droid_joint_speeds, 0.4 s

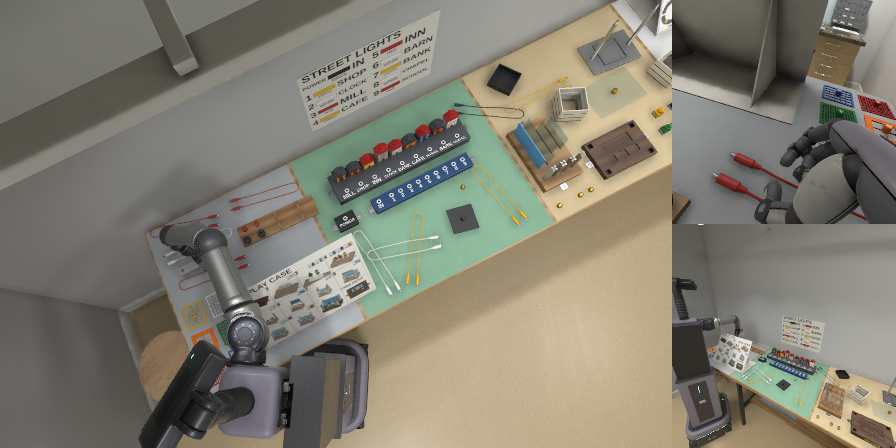R joints 94 63 36 66 -47 -94 -116, 284 -422 58, -54 -23 -81, -39 92 0, 10, tips 15 23 91, 15 55 92, 5 37 63, -8 33 55. Torso joints 826. Base. Camera -284 -124 1687, 11 -26 -96, -99 -7 -9

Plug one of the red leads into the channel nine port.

[-0.18, 0.05, -0.05, 0.00, -0.02, 0.19, -0.15, 0.88, 0.000, 0.000, 0.000, 0.000, 0.000, 0.000, 0.000, 0.000, 0.000, 0.000, 0.000, 0.000, 0.000, 0.000, 0.000, 0.000]
